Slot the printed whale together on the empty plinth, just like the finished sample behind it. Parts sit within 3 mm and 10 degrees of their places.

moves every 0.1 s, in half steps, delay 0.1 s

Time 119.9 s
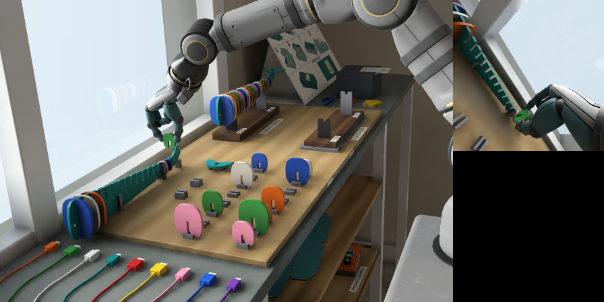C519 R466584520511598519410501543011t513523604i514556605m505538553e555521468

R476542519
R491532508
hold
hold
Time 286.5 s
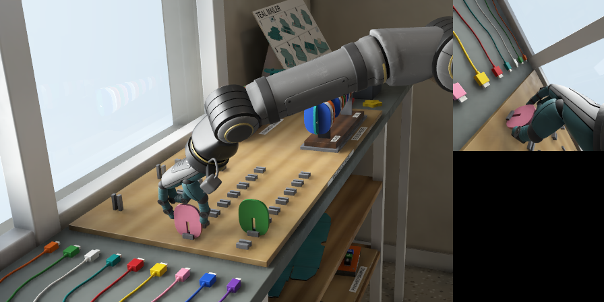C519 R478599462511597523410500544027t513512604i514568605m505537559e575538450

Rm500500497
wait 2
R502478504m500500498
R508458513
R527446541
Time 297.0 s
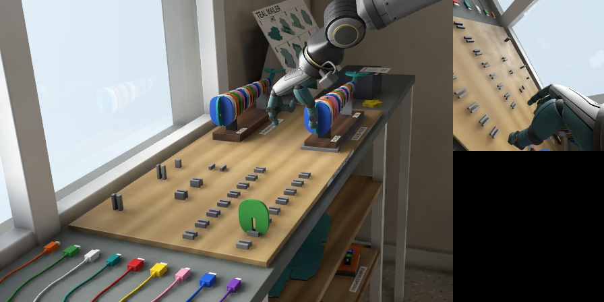C519 R525578508512597523410501544040t513503604i513575605m505537562e615507465

R441520373
R441522373500498500500
R441522373
R441522373
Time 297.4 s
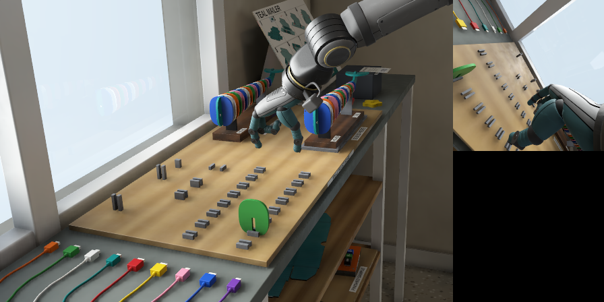C519 R516581487512597523410500544040t513503604i513575605m505537562e609509462

R443520377
R447522385
R459526411
R473530439
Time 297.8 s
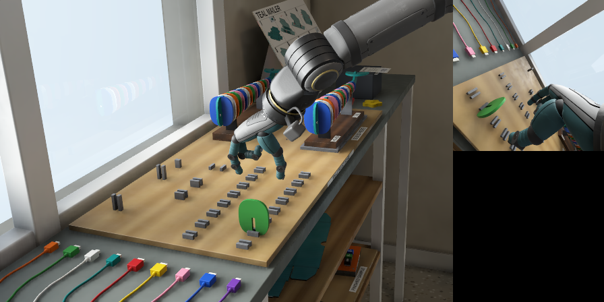C519 R507585467512597523410500544040t513503604i513575605m505537562e601513457

R486524469
hold
hold
hold
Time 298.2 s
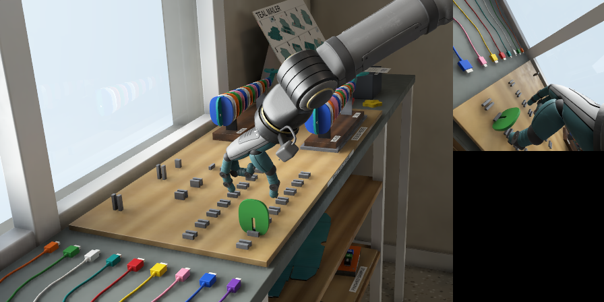C519 R504589461512597523410500544040t513503604i513575605m505537562e596515455

hold
R500500503
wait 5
R502500504
hold
hold
hold
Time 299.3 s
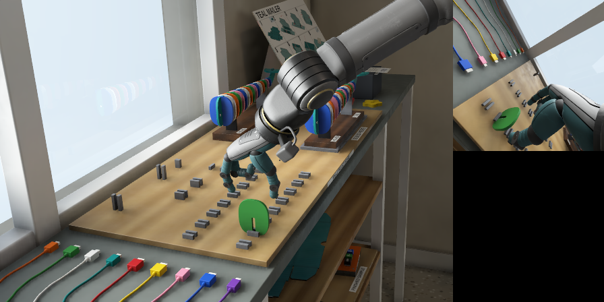C519 R504589462512597523410500544040t513503604i513575605m505537562e596515455

hold
R501516498
R501536498502502501500
R501550498
R501550498
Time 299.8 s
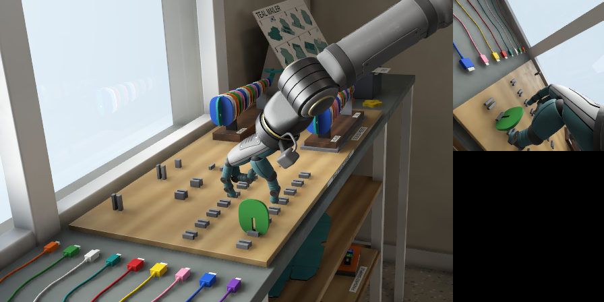C519 R504592461511597523410500544040t513503604i513575605m505537562e595516454

R500536500
hold
hold
Rt499504500i500496500
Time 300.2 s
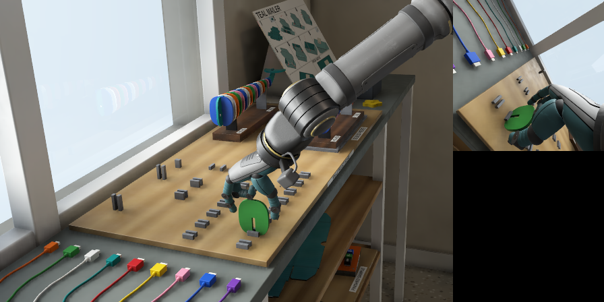C519 R504598461511596524410500544040t513503604i513575605m505537562e593517453

Rt499506500i500494500
Rt500506500i500493500
Rt500505500i500494500
Rt500500501i500499500
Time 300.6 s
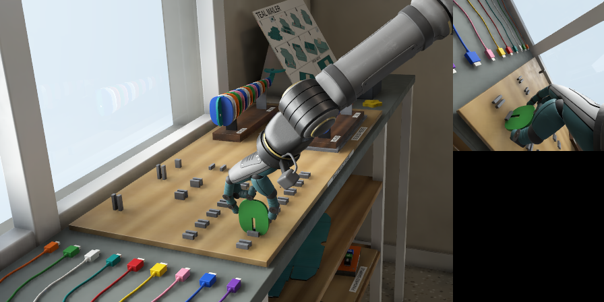C519 R504598461511596524410500544032t513508604i513569605m505537562e593517453

Rt501507500i501493500m500500499
Rt501514499i501487499m500500497
Rt501519498i501482498
Rm500500497
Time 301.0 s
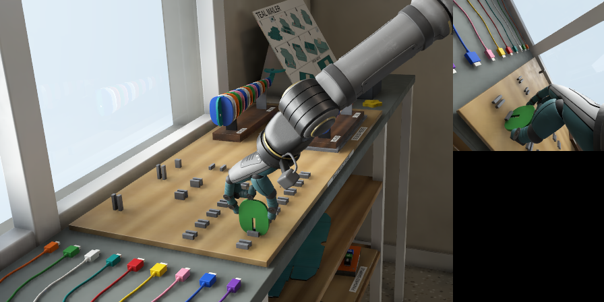C519 R504598461511596524410500544031t513509605i513568605m505537560e593517453

Rt501520497i502481497m500500497
hold
Rm500500497
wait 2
R502480504t501519497m500500498
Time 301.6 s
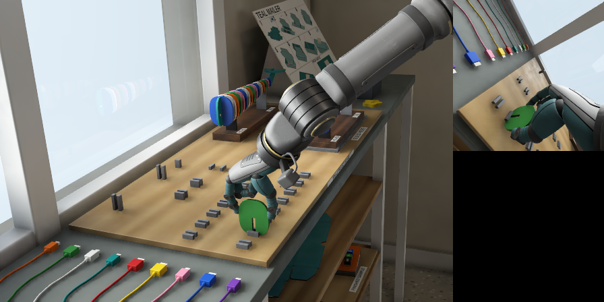C519 R504598461511596524410499544030t513510605i513567605m505537556e593517453

R504460511
R517448540
R532448574m500501498
R547452603
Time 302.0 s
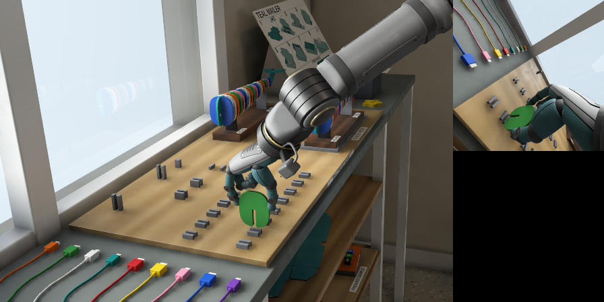C519 R505593463511596524410499544030t513510605i513567605m505537554e595516454

R554456618
R556458625500500497500
R556458625
R556458628
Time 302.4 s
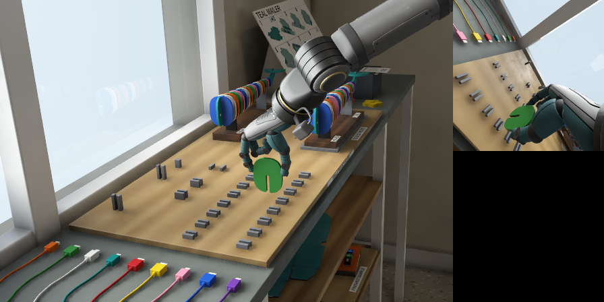C519 R512586480511597524410500544030t513510605i513567605m505538552e605511460

R556458628
R557460626
R556458625
R556458625
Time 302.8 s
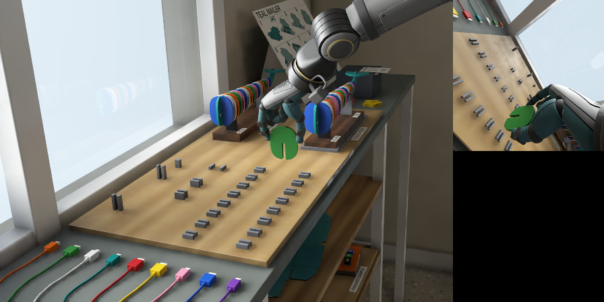C519 R521579500512596523410501544030t513510605i513567605m505538552e613508464

R555458627501500498500
R556458628
R556460628
R557462626
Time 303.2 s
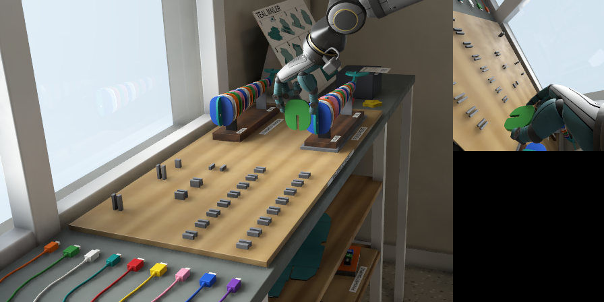C519 R530573521513596523410501544030t513510605i513567605m505538552e617507466

R556464628
R556470628501500498500
R558480629
R557490626
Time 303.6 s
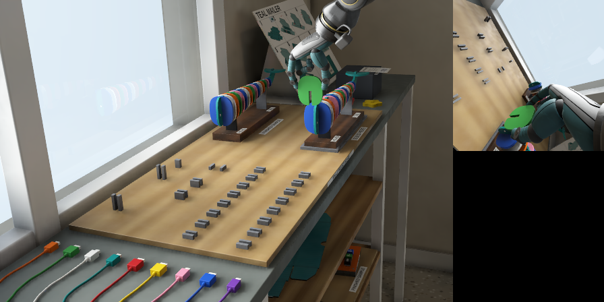C519 R539567541513596523410501544030t513510605i513567605m505538552e616508471

R552500620
R540512593
R527524561
R514522531
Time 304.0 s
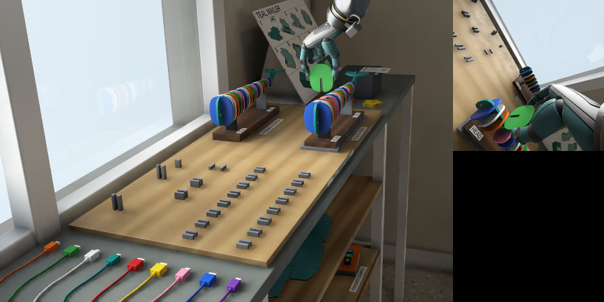C519 R548566561514596523410502544030t513510605i513567605m505538552e613510479

hold
R502508504
hold
hold
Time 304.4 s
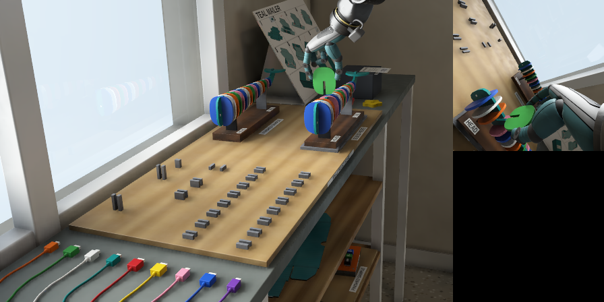C519 R549569564514596524410502544030t513510605i513567605m505538552e612511481

hold
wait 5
R501502498500500503500
R503506500499500504500
R504510498
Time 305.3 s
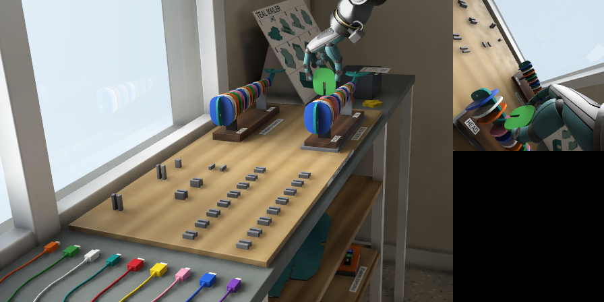C519 R549569564513596524410501544030t513510605i513567605m505538552e612511481

R503514500498500503500
R501518498
R500518500
R500514500
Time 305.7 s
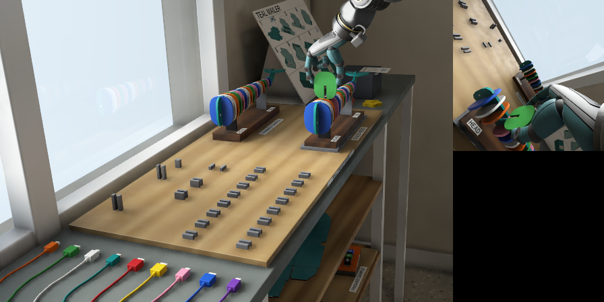C519 R550572564511597523410500544030t513510605i513567605m505538552e613511481

R499512502
hold
hold
hold
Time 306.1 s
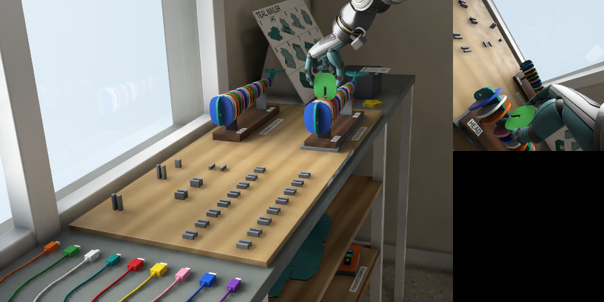C519 R550572564511597523410499544031t512510604i512567605m505538552e613511481

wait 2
R500516500
R501526498
R501536498
R500542500
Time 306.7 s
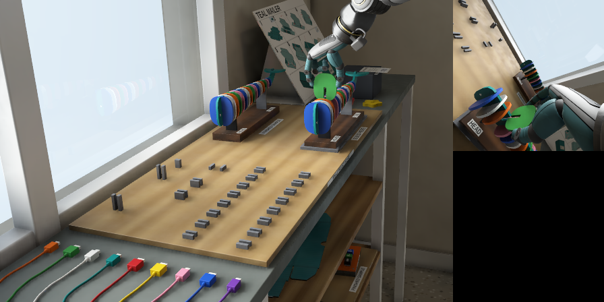C519 R550573564511597524410499544030t511510604i512567605m505538552e613511481

R500544500
R500542500
R500534500
hold
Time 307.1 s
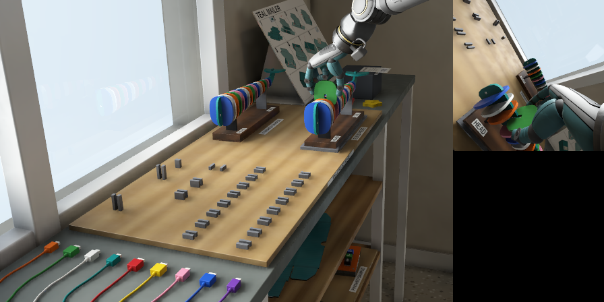C519 R550578564511597524410499544031t512509604i512567605m505538552e612512482

hold
hold
hold
R500510500
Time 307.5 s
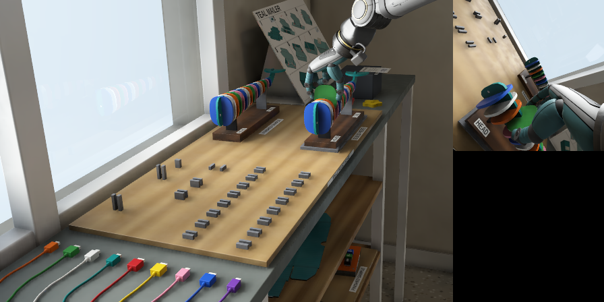C519 R550580564511597524410499544031t512509604i512567605m505538552e612512482

hold
hold
hold
R500520503t501510499i501491499
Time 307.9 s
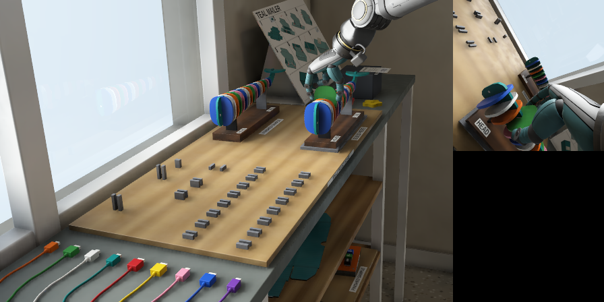C519 R550581564511597523410499544031t512509604i513567605m505538552e612512482

R500532503t500499500i500499500
R500544503i500501500
R502550501t500499500i500502500
R502548501t500499500i500502500
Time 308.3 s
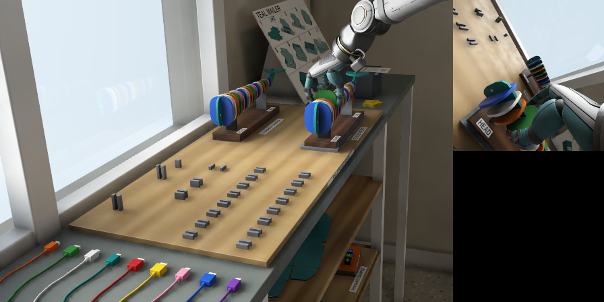C519 R549584564511597524410499544034t511507604i512568605m505538552e612512483

R503542500t500498500i500503500
R503534500t501497500i500505500m500498503
Ri500504500m500498508
Rt501499500m500497509
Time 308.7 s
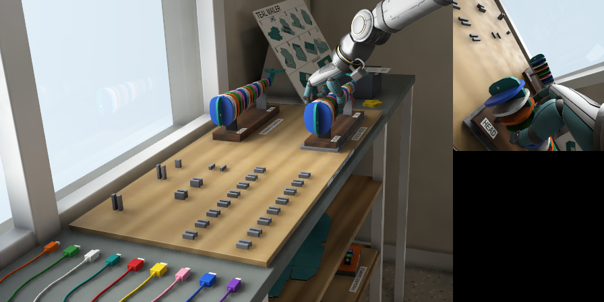C519 R549587564510596524410498544038t511504604i512573605m505538552e611513484

Rt501501500m500500511
hold
Rm499501509
Rm499501509
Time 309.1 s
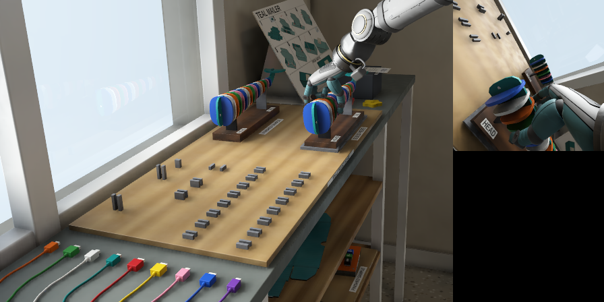C519 R549587564510596525410498544038t512505604i512574605m506536557e611513484

Rm499501510
Rm500502510
Rm500502511
hold
Rm500502511
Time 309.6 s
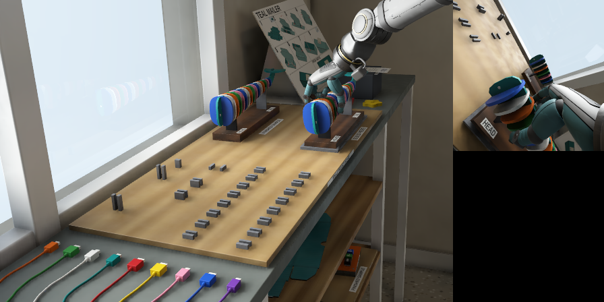C519 R550587564510596525410498544037t513505604i512574605m505536560e611513484

R500522503m499503512
R502514504m499503512
R502508504
R502502504
R500500503
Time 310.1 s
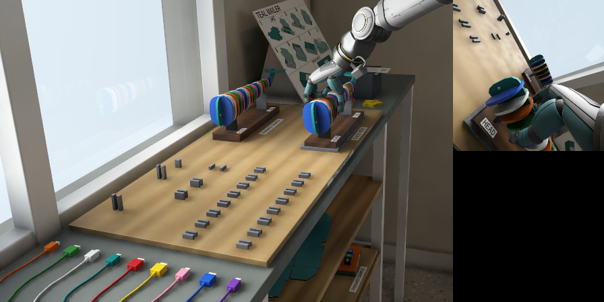C519 R550586564510597524410499544037t513505604i512574605m505536563e611513484

hold
Ri500499500m500503506
R500506503m500502503
hold
Rm501501501
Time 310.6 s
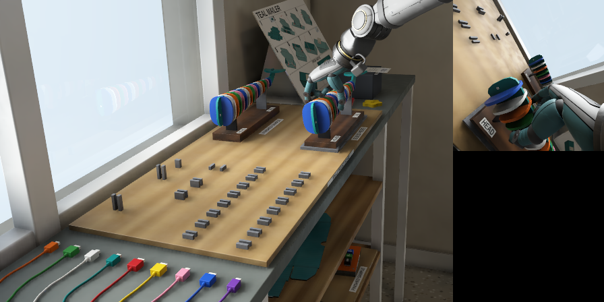C519 R550585564511597524410499544038t513505604i512574605m505537568e611513484

Ri501498500m501500501
Rm501500500
hold
Rm499501501
Rm499499500
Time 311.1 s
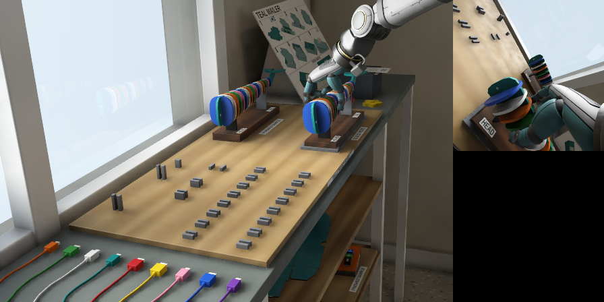C519 R550586564511597523410499544038t513505604i513573605m506537566e611513484

Rm499500501
Rt500503500m500499498
Rt500505500i499500500m500500497
Rt500505500
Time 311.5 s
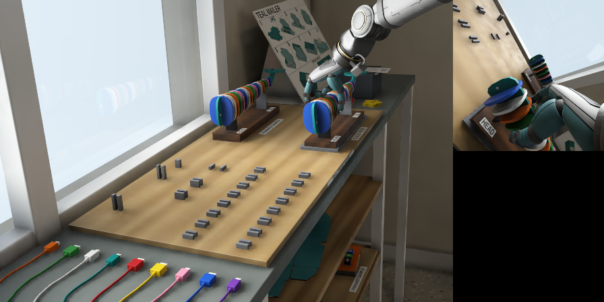C519 R550586564511597523410500544036t513506604i513573605m505537565e611513484

Rt500505500
Rt500504500
Rt500504500
Rt500502500i500496500
Rt500506500i501492500m500500498
Rt501510499i501488500m500500497
hold
Rt501512498i501489499m500500497
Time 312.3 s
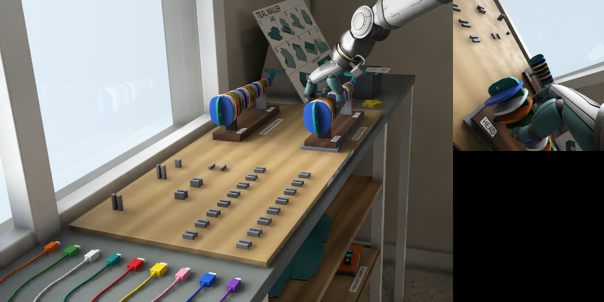C519 R550586564511597523410500544030t513512604i513571605m505537560e611513484

R501500498
R502500497t501511499m500500497
R502500497
R502500497
Rm500500498
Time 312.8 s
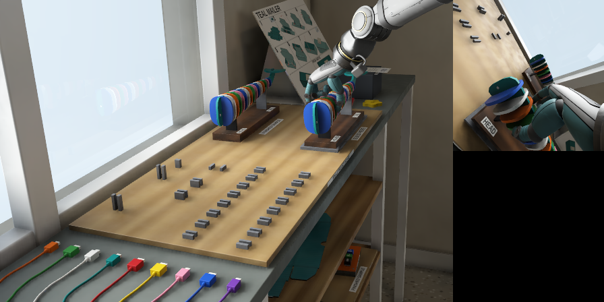C519 R550586564511597523410500544029t513513604i513571605m505537557e611513484

hold
hold
Ri501488500m500500498
hold
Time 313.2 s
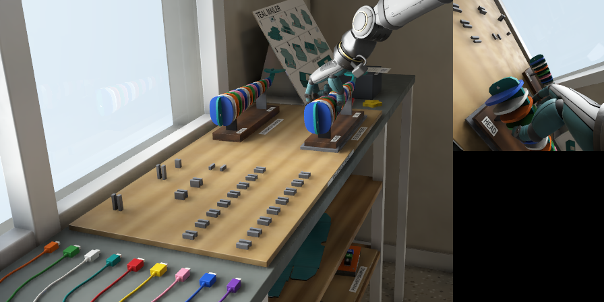C519 R550586563511597523410500544029t513513604i513571605m505537554e612512484

hold
Rt500505500i500494500
Rt500499500i500500499m500500501
Ri500501500
Rt500498500i500501500
Rt500498500i500502500
Rt500497500i500502500
Rt500497500i500503500
Rt500495500i500501500m500500503
Ri500498500m500500505
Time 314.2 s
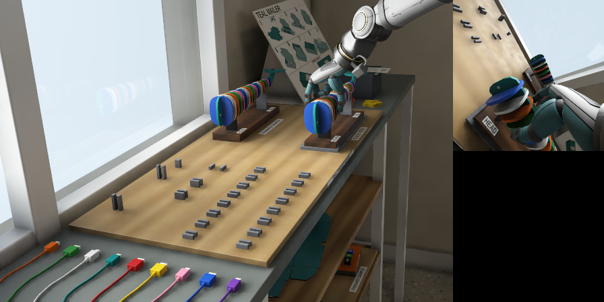C519 R550586563511597523410500544035t513509605i512576605m505537554e612513483

Rm500500505
R500490500m500500505
R500474500
R503448500
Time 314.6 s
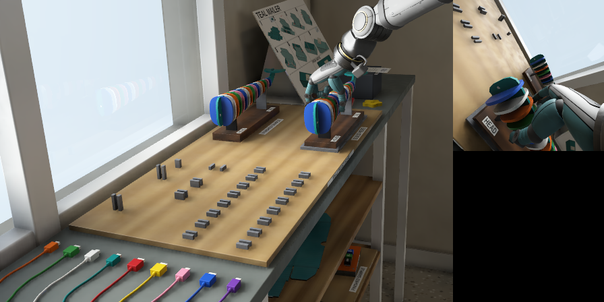C519 R550586563511597523410500544038t513505605i512574605m505537560e612512483

R507422498
R523408490t500494500i500506500
R543406480t500491500i500509500
R560412470
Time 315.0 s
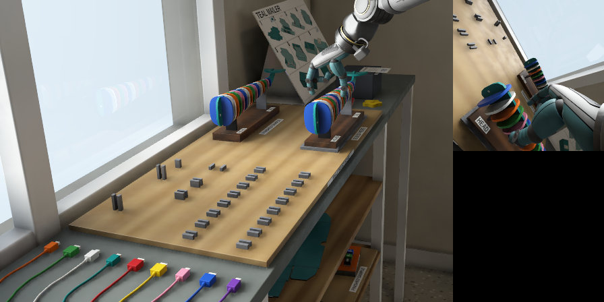C519 R551576563511597523410500544040t513504605i512575605m505537562e614511480

R568420466
R564434468
R551450476
R535468484
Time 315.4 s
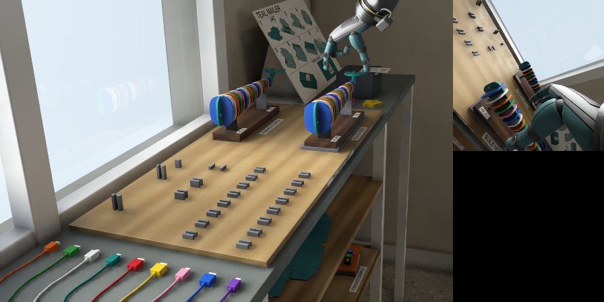C519 R561562558511597523410499544051t513496605i512583605m505537562e622507472

R519482492
hold
hold
hold
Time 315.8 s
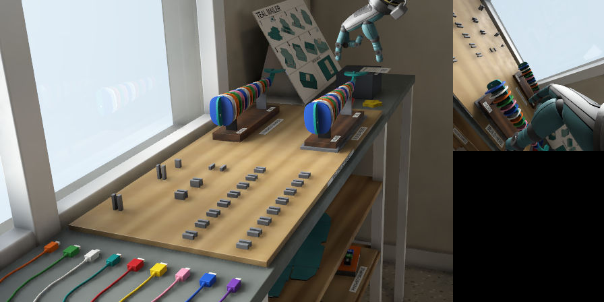C519 R566558556511597523410500544051t513496605i512583605m505537562e625506469

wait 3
R500506520t500505500i500494500
R499514542t500511500i500488500
R500524573500498497500t500511500i500488500
R499532597t500510500i501488500
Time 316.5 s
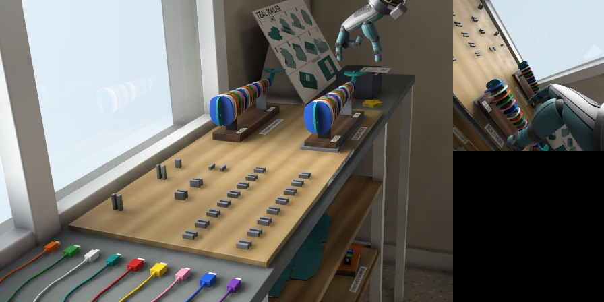C519 R566559558511597523410500544043t513501605i512577605m505537562e624506471

R500538616500498497500t500510500i501495500
R499542624500500497500i500495500
R499544627500500497500t500500499i500497500
R500546626500500497500t500503499i500491499m500500498
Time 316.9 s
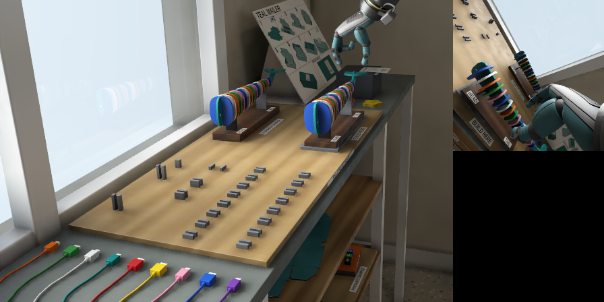C519 R566564575513597522410502544026t513513605i513566605m505537562e616511484

R500552616500500497500t500502500i500499500m500500501
R501560598t500504500i500497500m500500501
R499562567t500501500i500503500
R499556537
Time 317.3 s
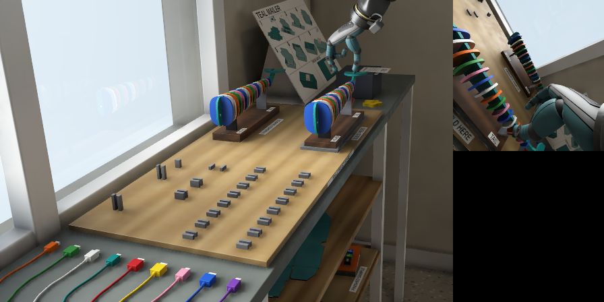C519 R566572594515597521410504543022t513515604i513562605m505537562e610524501

R499536514i500502500
R499520504
hold
R500502500
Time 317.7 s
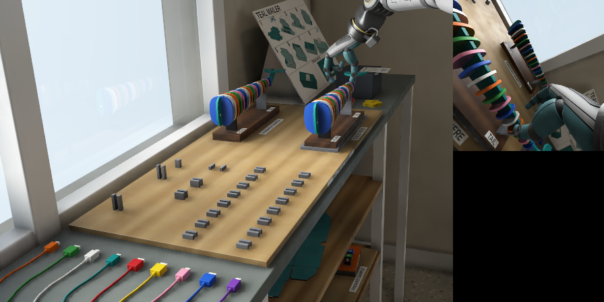C519 R566580598515597522410504543022t513515604i513564605m505537562e609529506

hold
hold
hold
R500512500
R501524498
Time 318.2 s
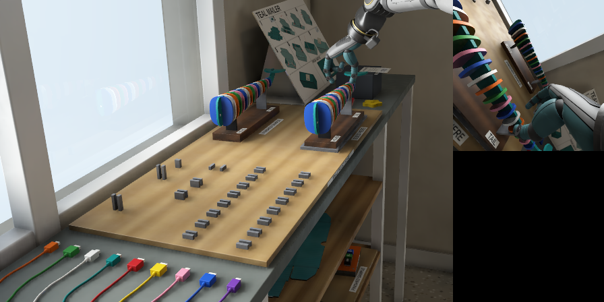C519 R566580598515596522410504544022t513515604i513564605m505537562e609529506

R501534498
R501536498500498497500
R501536498
R501532498
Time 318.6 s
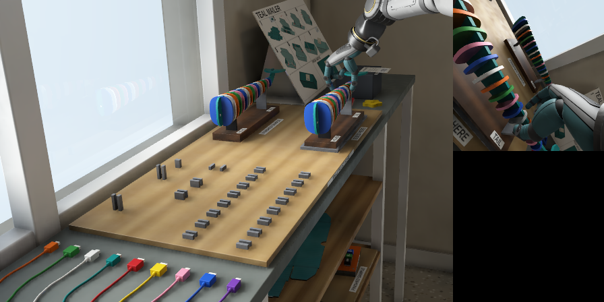C519 R566585598515596522410504543022t513515604i513564605m505537562e609529506

R501522498500500500500
R500512500
hold
hold
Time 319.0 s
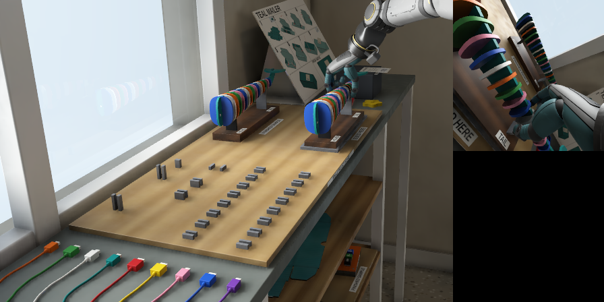C519 R566589598515596522410505543022t513515604i513564605m505537562e609529506

hold
hold
R500500500
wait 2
R500480500
R500458500
R501426498
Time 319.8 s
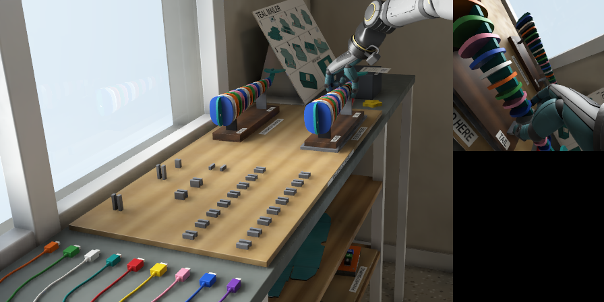C519 R566589598515596522410505543022t513515604i513564605m505537562e609529506

R505404496t500496500i500503500
R524392488t500491500i500509500
R545394477t500486500i500514500
R565406467t500484500i500516500
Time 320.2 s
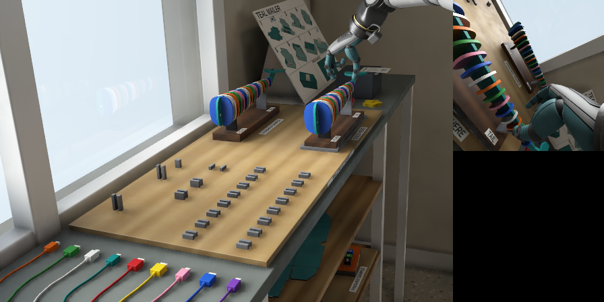C519 R567575598515596522410504543028t513512604i513567605m505537562e610527505

R573420463t500488500
R565438467
R549456475
R529474485
